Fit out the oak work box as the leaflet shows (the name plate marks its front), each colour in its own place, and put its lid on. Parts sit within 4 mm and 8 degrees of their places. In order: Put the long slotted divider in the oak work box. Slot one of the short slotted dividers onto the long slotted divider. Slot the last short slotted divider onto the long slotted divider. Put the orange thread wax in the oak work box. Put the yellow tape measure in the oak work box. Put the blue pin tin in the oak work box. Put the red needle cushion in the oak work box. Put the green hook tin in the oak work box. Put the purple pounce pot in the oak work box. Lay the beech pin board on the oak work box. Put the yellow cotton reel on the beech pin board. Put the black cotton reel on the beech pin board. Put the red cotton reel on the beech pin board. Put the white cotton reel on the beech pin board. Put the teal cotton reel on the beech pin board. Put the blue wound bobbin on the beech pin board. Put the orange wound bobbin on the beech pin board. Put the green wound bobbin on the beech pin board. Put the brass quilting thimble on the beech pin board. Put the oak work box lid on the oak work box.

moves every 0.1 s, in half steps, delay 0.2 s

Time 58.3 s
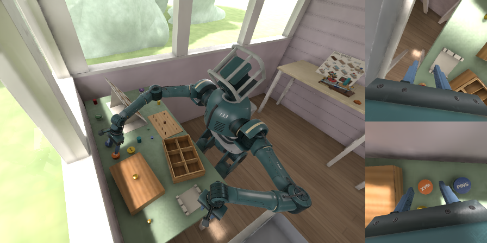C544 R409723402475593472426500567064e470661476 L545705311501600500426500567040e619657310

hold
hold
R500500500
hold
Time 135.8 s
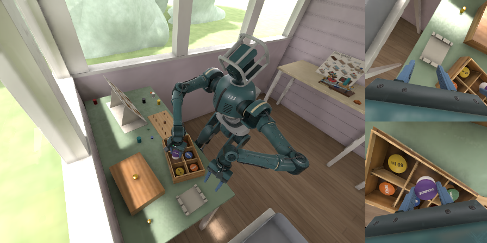C544 R508724398500600500411500546049e508653472 L552705341475593472425500566056e641658350

R500538500
R500526500
R500512500
hold
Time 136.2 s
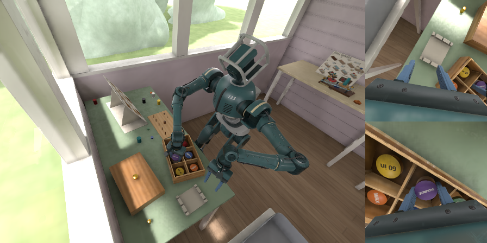C544 R508734398500600501411500546049e509659471 L552705341475593472425500566056e641658350

hold
R500502500500500500510
R500502500500500500507
hold
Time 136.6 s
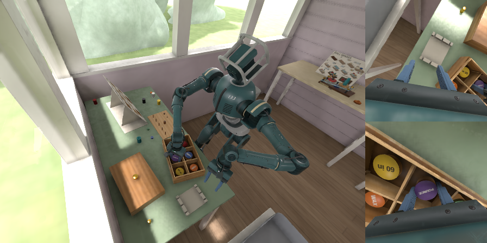C544 R508736398500600500411500546049e509660470 L552705341475593472425500566056e641658350

hold
R502488501
R500466500
R500448500
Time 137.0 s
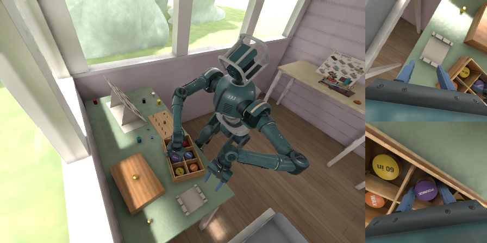C544 R508736398500600500411500546056e509659471 L552705341475593472425500566056e641658350

R500438500
R498446508500500500488
R494462522497500501500
R486478547
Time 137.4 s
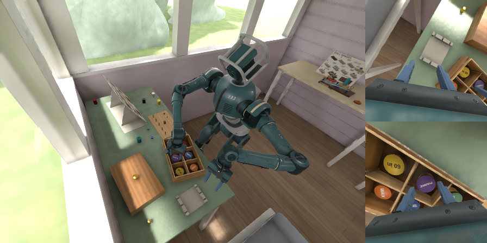C544 R508726398500600500411500546056e508654472 L552705341475593472425500566056e641658350

R478490575495500501500
R474498594493500503500
R472504602493500503500
R472508602495500501500
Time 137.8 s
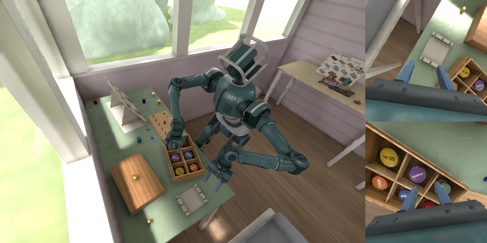C544 R505720408499600497411500546044e500648483 L552705341475593472425500566056e641658350

R472508602496500502500e471482604
R472506602495500504500
R472506602493500503500
R472508602495500501500
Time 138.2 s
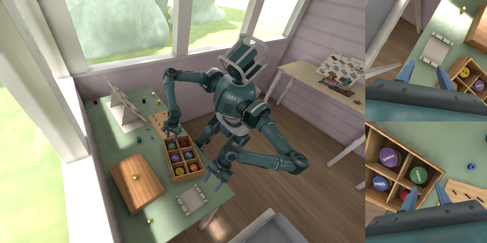C544 R498721434495600491411500546044e490643513 L552705341475593472425500566056e641658350

R472508602496500502500
R473506600496500502500
R473506600493500503500e521506613
R473506596495500504500
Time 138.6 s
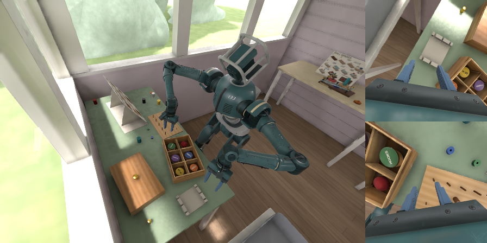C544 R492723454494599487411500546044e489644532 L552705341475593472425500566056e641658350

R475506588496500502500
R482506569497502501500
R487504548497502501500
R492502525
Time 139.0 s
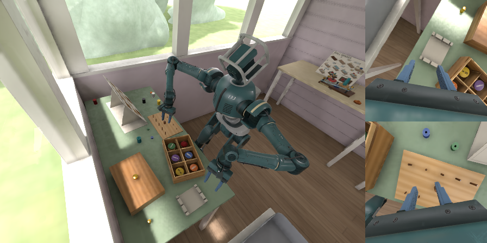C544 R486724475491598482411500546044e495646556 L552705341475593472425500566056e641658350

R497500510
R499500502
hold
hold
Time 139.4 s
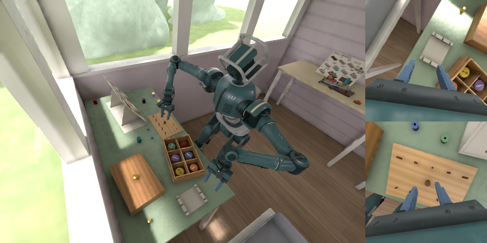C544 R485724482491598481411500546044e499648564 L552705341475593472425500566056e641658350

hold
R498520499500498500489
R496540500
R496546500500498500500
R498544499
R500538500
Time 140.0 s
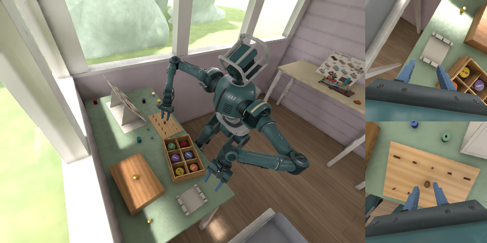C544 R484729482491598481411500546033e498650562 L552705341475593472425500566056e641658350

R500530500
R500516500e498512499
Re501508503
R499500502
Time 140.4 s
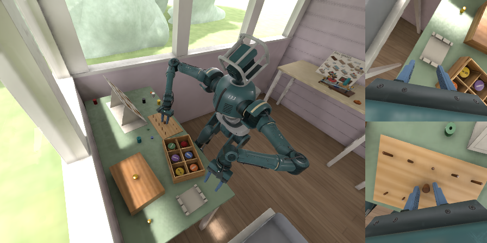C544 R484737481491598481411500545033e496653560 L552705341475593472425500566056e641658350

R500500500502500501467
R500500500
R500500500500500500500
hold
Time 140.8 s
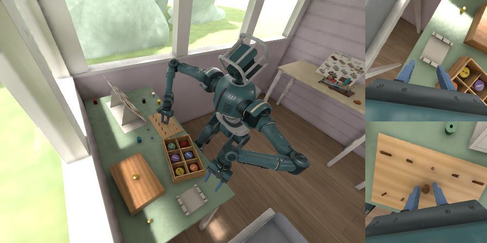C544 R484738482491598482411500545033e496654560 L552705341475593472425500566056e641658350

hold
hold
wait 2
R500482500
R501460498500502500500
